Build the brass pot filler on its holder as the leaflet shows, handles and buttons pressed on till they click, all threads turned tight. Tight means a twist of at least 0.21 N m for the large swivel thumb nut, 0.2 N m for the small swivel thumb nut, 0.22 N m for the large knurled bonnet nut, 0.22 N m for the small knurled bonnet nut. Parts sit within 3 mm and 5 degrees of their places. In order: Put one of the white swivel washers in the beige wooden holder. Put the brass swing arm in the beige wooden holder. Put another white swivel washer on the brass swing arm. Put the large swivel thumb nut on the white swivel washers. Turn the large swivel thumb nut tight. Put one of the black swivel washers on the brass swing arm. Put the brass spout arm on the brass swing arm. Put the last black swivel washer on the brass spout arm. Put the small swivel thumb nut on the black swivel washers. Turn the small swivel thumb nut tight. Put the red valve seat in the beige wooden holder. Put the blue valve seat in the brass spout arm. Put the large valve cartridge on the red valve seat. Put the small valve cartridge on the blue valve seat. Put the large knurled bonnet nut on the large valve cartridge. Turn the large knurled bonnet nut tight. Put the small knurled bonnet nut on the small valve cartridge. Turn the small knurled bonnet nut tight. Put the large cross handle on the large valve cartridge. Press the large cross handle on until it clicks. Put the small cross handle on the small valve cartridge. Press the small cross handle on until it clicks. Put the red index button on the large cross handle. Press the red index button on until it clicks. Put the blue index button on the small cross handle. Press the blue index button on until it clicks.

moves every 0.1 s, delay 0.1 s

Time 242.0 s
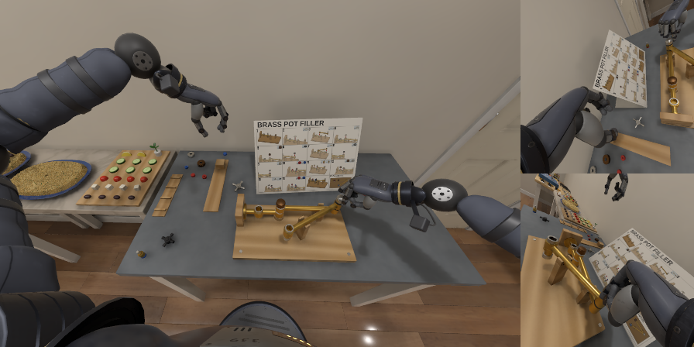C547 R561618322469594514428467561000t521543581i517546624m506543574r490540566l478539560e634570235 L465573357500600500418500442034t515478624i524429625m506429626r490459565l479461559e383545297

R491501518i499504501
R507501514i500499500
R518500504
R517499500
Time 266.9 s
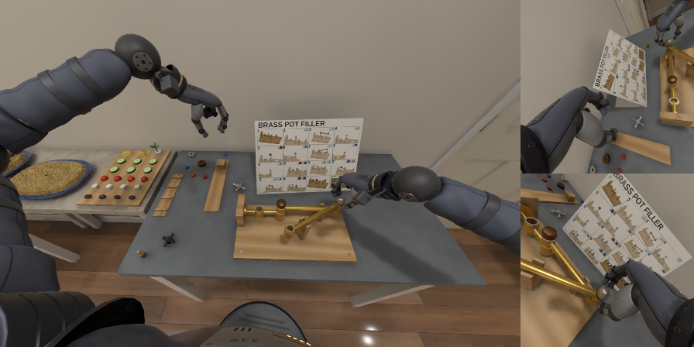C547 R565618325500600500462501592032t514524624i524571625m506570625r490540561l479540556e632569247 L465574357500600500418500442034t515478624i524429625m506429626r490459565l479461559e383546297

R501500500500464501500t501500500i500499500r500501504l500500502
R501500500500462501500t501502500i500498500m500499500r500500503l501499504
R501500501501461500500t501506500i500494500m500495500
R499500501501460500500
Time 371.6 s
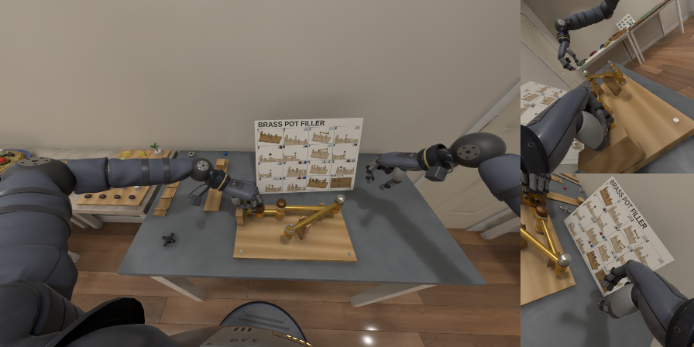C547 R593608335500600500442500582022t515529624i523566626m507565625r490540566l478539560e633573243 L492632325531594486407533514000t522454579i518453624m507456574r490460566l477461560e391568303

L510505518500500500500
L512505516t499502501
L516505517t499501501i499493502
L523505517i498491503e522504515
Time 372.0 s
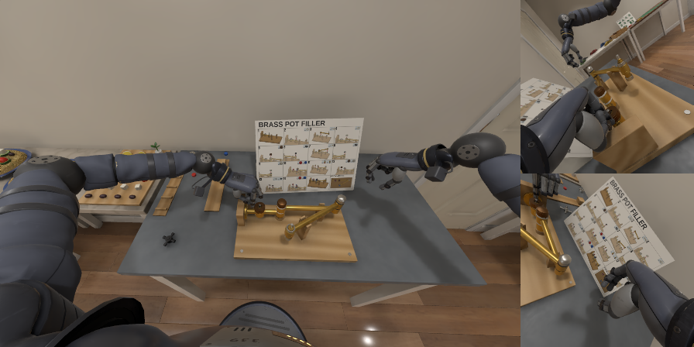C547 R593608335500600500442500582022t515529624i523566626m507565625r490540566l478539560e633573243 L495632332530594486406532514000t521457580i519460622m507456574r490460566l477461560e397569307

L529505506i498490504
R503501499 L528502489i498491503
L513499481t500499500i499497501
R497498499 L492498483i500501500
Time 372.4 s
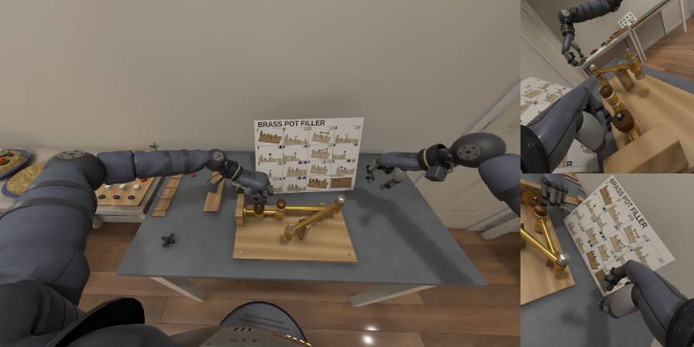C548 R593609334500600500442500582022t515529624i523566626m507565625r490540566l478539560e632573242 L504633331530594485407532514000t520457581i517450625m507456574r490460566l477461560e401569310

L484499487
R499500501 L487501489i500503499
L487501487e488496492
L481501484i502512497e483494488
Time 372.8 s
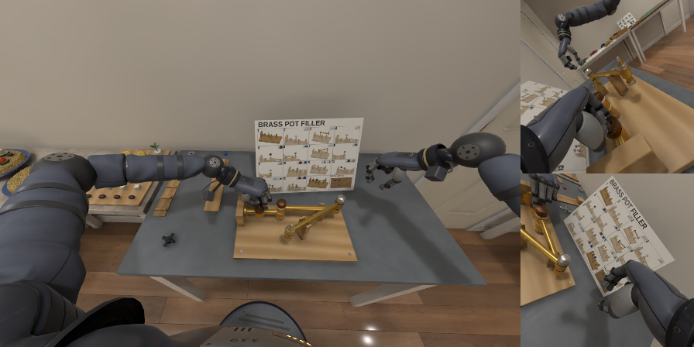C548 R593609335500600500442500582022t515529624i523566626m507565625r490540566l478539560e632573242 L500633326531594486407533514000t521456581i516442627m507456574r490460566l477461560e395568306

L475501492i502513496
L474500509i502512496
L485501518i500502499
L500505519t500502501i500499500
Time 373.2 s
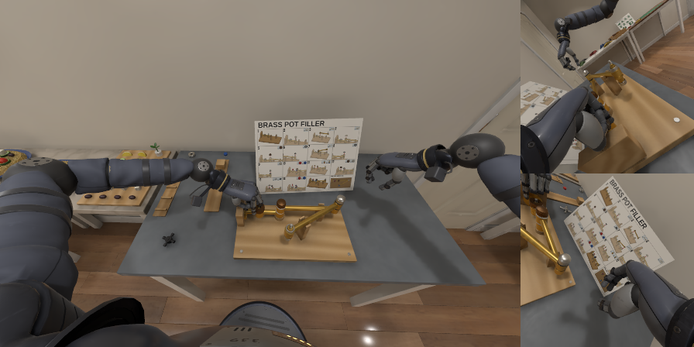C547 R593609335500600500442500582022t515529624i523566626m507565625r490540566l478539560e633573243 L492632325531594486407533514000t521454579i518454624m507456574r490460566l477461560e391568304

L509507517
L511506516
L515506516i499493502
L523506518e522505515
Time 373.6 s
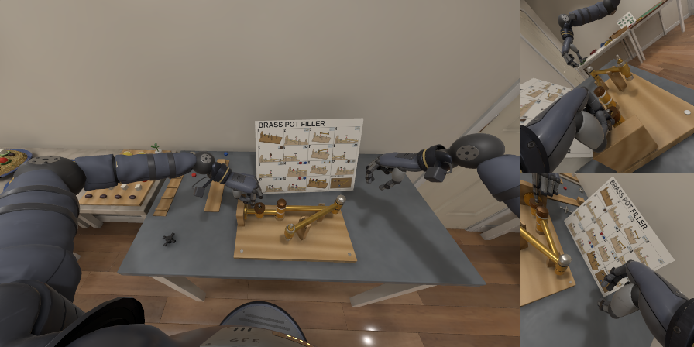C547 R593609335500600500442500582022t515529624i523566626m507565625r490540566l478539560e633573243 L495632332530594486406532514000t521457580i519460622m507456574r490460566l477461560e397569307

R503501501 L525505512i498490504
Li498491503
L503499500t500499500i499497501
hold
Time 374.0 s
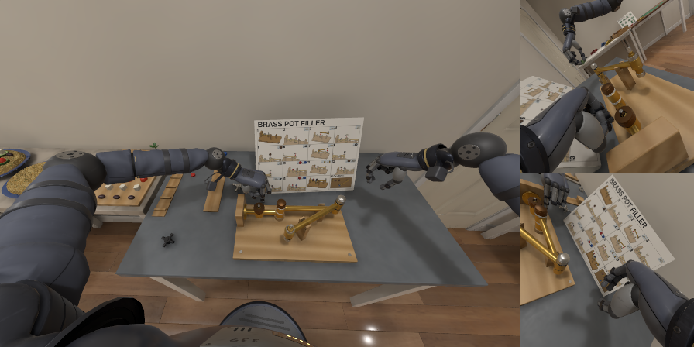C548 R593609335500600500442500582022t515529624i523566626m507565625r490540566l478539560e632573242 L501633335530594486407532514000t521457580i517451625m507456574r490460566l477461560e400570310

Li500501500
hold
hold
R501501500 L501500500
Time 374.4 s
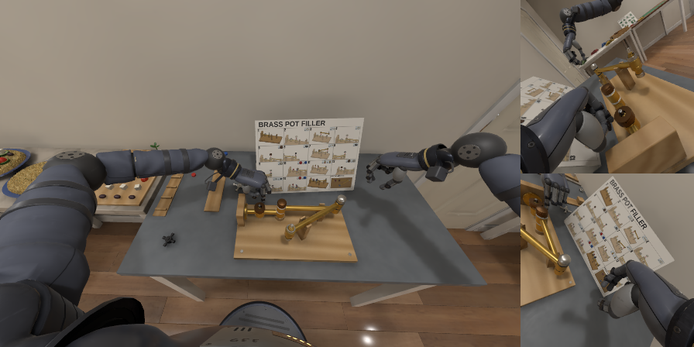C548 R593608335500600500442500582022t515529624i523566626m507565625r490540566l478539560e633573242 L501633336531594486407533514000t521456581i517452625m507456574r490460566l477461560e401570310

L500500500
hold
hold
hold
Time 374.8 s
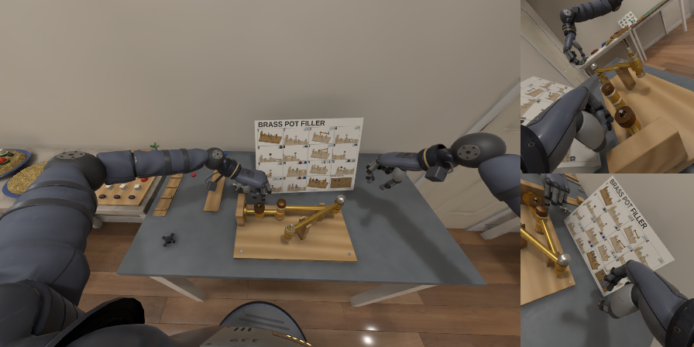C547 R593608335500600500442500582022t515529624i523566626m507565625r490540566l478539560e633573242 L502633336531594486407533514000t521456581i517452625m507456574r490460566l477461560e402570310

L509500490
L514500481
L503500481
L489500485
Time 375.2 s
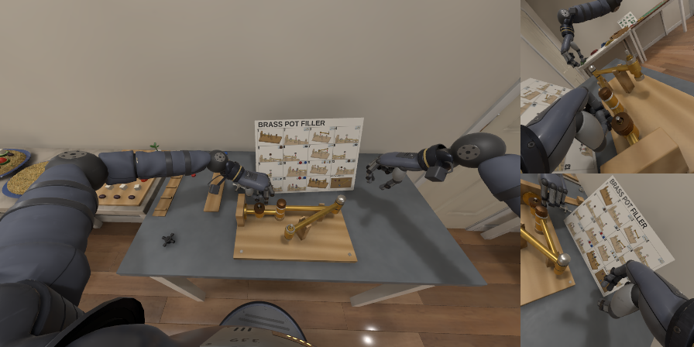C547 R593609335500600500442500582022t515529624i523566626m507565625r490540566l478539560e632573242 L505633331531594486407533515000t521456581i517452625m507456574r490460566l477461560e401570310

L486500488
L488500487i500503499e489496493
L483501485i501506499e485494490
L477501486i501508498
